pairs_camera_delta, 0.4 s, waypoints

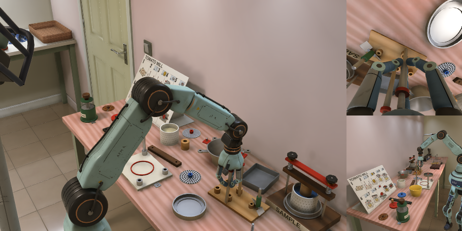R 214 257 1438, 1 87 49, -62 -37 69, 8, tips 0 -11 147, 11 7 146, -10 6 146. Base. Camera 1043, 0 -87 -49

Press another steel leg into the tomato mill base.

position x=+0 y=-23 z=-12 rotation rx=+0.1 ry=+0.1 rz=-0.1 grip=-8 thumb thumb_x=+0 thumb_y=+5 thumb_z=-3 index index_x=-7 index_y=-4 index_z=-4 middle middle_x=+6 middle_y=-4 middle_z=-3 | base forward=+0 left=+0 turn_left=+0.0
